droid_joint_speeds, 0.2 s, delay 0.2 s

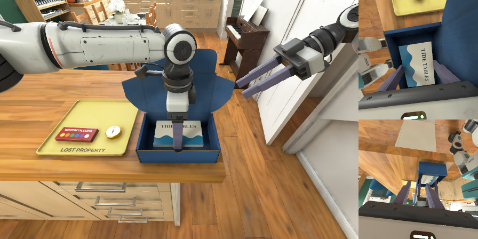R joints 78 49 -57 72 121 -91 -62, 538 -197 175, -1 76 -64, -100 1 4, 50. L joints 103 11 -98 85 103 -85 -18, 460 4 66, 0 0 -100, 100 0 0, 99. Torso joints 390. Base. Head 0 45. Camera 152 0 427, 71 0 -71, 0 -100 0

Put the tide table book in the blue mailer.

[0.00, 0.01, 0.00, 0.01, 0.00, 0.00, 0.01, 0.61, -0.12, 0.00, -0.06, 0.03, -0.12, 0.10, 0.04, 0.30, -0.001, 0.000, 0.000, 0.00, 0.00, 0.00]
